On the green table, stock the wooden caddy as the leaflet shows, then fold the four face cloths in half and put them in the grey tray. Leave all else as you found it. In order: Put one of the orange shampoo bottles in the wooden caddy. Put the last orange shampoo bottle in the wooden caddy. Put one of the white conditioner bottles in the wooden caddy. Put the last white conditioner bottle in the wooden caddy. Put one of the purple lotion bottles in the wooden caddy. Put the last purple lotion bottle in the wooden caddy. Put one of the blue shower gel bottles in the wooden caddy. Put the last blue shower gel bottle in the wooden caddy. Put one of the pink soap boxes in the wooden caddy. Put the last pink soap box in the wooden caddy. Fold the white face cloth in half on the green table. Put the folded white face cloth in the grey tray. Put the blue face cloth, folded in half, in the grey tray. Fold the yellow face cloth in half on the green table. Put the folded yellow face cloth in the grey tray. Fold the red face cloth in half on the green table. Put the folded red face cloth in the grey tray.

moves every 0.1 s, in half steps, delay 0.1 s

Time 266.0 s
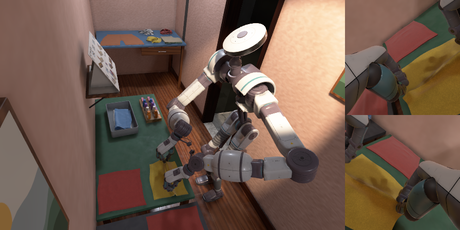C538 R507758461499600499407499464000t522539652i529558653m507556653e527741580 L519758414499600500598501520000t519450651i531437654m505437654e649664384

Lt500512501i501487502m500487501
Lt500519501i500482501m500480501
Lt501519501i499481501m501480500
Li499485499m501487499
Lt501505500
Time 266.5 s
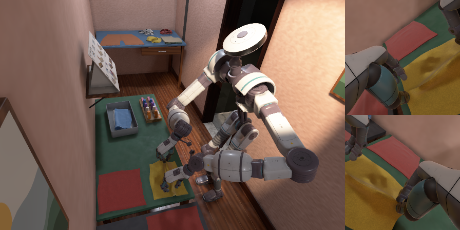C538 R507758461499600499407499464000t522539652i529558653m507556653e527741580 L519758414499600500598501520036t520472653i531416656m505414655e649664384

Lt500501500
hold
Lt501499500i499501499
hold
Lt501499501
R500502500 L500502500
R500504500 L500506502
R500506500 L502510502
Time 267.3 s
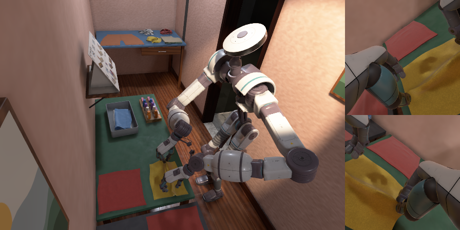C538 R507758461499600499407499464000t522539652i529558653m507556653e527741580 L519758414499600500598501520042t522473653i530411654m506411654e648664384

R500506500 L502512502
R500508500 L501510504
R500508500 L501510504
R500508500 L504510503
R500506500 L502510502
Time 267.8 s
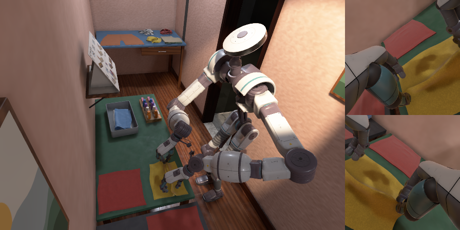C538 R507760461499600499407499464000t522539652i529558653m507556653e527742581 L520761415499600500598501520041t522473654i530411654m506411654e648665384

L502508502
R500502500 L500506502
L500504500
R502502500 L500508500
R502504500 L500512500
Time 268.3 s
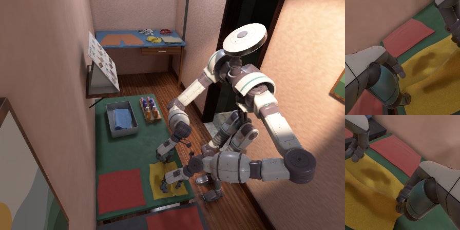C538 R507761461499600499407499464000t522539652i529558653m507556653e528742581 L520763416499600500598501520041t522473654i530411654m506411654e647665384

R500506500 L500518500
R498506500 L500520500
R500506500 L500520500
R500506500 L500520502
R500506500 L500518502
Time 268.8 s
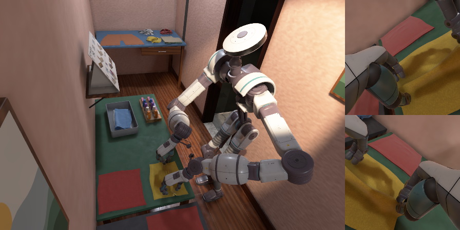C538 R507762460499600499407499464000t522539652i529558653m507556653e528742581 L520768415499600500598501520041t522473654i530411654m506411654e646667384

R500504500 L502516500
R500502500 L500512498
L500508498
R500502500 L502508498
Li500500501
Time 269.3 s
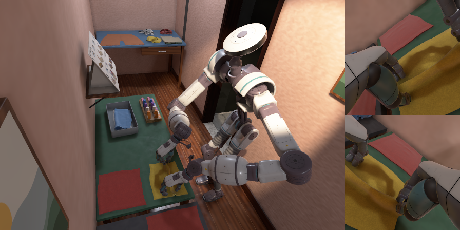C538 R507763461499600499407499464000t522539652i529558653m507556653e529743581 L520770416499600500598501520041t522473654i530411654m506410654e645668384

L500508498t499501500
hold
Lt499501499i500499500
Lt500496500i500504500m500503501
Lt500495500i500506500m500504500
Lm500505500
Lt500499500i500507500m500506500
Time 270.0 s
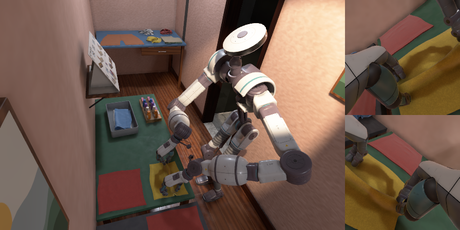C538 R507763461499600499407499464000t522539652i529558653m507556653e529743581 L520770416498600500598502520040t522473654i530413655m506412655e645668384

Li500503500m500506500
Li500502499m500506499
Lm500507499
Lt501487497i500511497m500504498
Lt502477495i500517496m500506498
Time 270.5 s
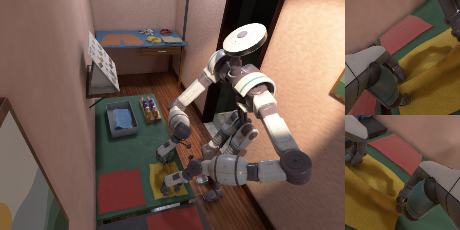C538 R507763461499600499407499464000t522539652i529558653m507556653e529743581 L519770416498600500598502520035t522474654i530416655m506419655e644668384

Lt502468491i500521494m501508497
Lm501508497
Lt501484495i499511497m500508498
Lt501485495i499512496
Lt501484495i499513496m500505499
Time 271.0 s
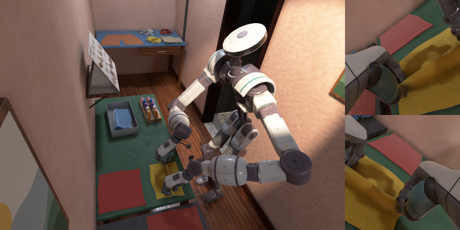C538 R507763461499600499407499464000t522539652i529558653m507556653e529743581 L520771416498600500598502520004t523454650i530431652m506427652e645668384

Lt502482494i500515495m500506499
hold
Lt502480493i500516494m500507498
Li499516494m501507498
L502504500t501479492i499517494
R500498500 L502502500t501478492m501507498
R500496500 L502498500i499518493m500507497
